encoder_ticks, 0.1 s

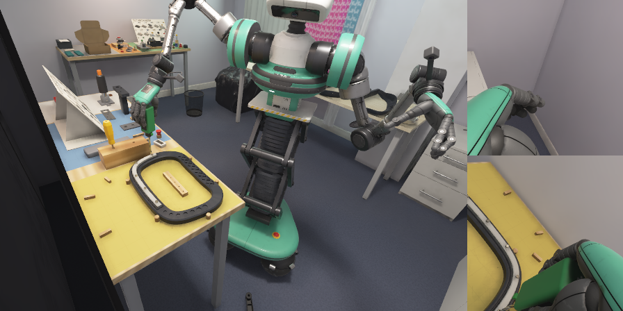R joints 0 128 -32 126 48 -16 78, 396 -424 205, 1 -3 -100, 99 -10 1, 37, tips 14 27 127, 21 78 127, 4 79 128, -13 84 122, -28 86 109. L joints 3 27 48 140 48 -93 64, 397 407 398, 64 -49 -59, -61 -80 0, 96, tips 15 12 123, 21 -106 124, 4 -106 125, -13 -107 122, -28 -104 102. Torso joints 323. Base. Camera 1053 217 656, -76 -31 -56, -43 90 8
2052,3506,1683,3477,2599,1861,2933,37,14,27,127,21,78,127,4,79,128,-13,84,122,-28,86,109,2088,2354,2596,3637,2594,993,2775,96,15,12,123,21,-106,124,4,-106,125,-13,-107,122,-28,-104,102,323,0,0,2048

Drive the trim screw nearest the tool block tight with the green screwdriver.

2028,3554,1673,3462,2609,1962,2891,23,11,50,120,22,70,126,4,71,126,-13,85,122,-28,87,109,2087,2353,2596,3636,2594,994,2774,96,15,12,123,21,-106,124,4,-106,125,-13,-107,122,-28,-104,102,323,0,0,2048
